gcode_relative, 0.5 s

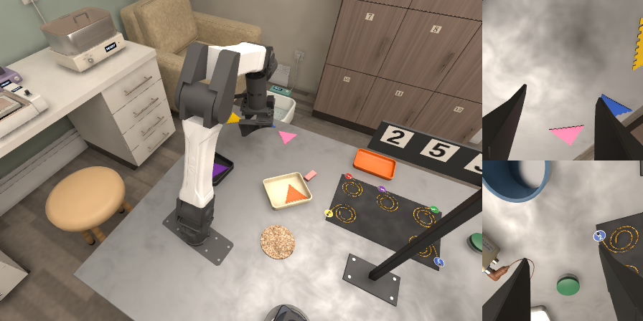R 307 -299 127, -1 1 -100, -4 100 1, 75. L 416 392 72, 6 -7 -100, 89 45 2, 75. Camera -98 44 640, 52 37 -77, 58 -82 0

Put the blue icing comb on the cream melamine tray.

T2 G91 G1 X89.2 Y3.4 Z-3.4 A-2.7 B-1.4 C7.3 S74.8
